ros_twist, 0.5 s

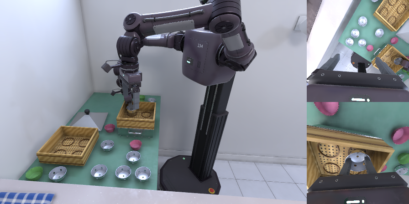R 420 -243 118, -23 5 -97, -26 -96 1, 40. L 560 136 396, 0 0 -100, 0 -100 0, 110. Base. Camera 764 715 715, -41 -78 -47, -89 46 3

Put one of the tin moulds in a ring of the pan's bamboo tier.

right_twist: {linear: {x: 0.000, y: -0.001, z: -0.037}, angular: {x: 0.00, y: 0.00, z: 0.00}}
right_gripper: {position: 0.042}
left_twist: {linear: {x: 0.000, y: 0.000, z: 0.000}, angular: {x: 0.00, y: 0.00, z: 0.00}}
left_gripper: {position: 0.110}
cmd_vel: {linear: {x: 0.000, y: 0.000}, angular: {z: 0.000}}
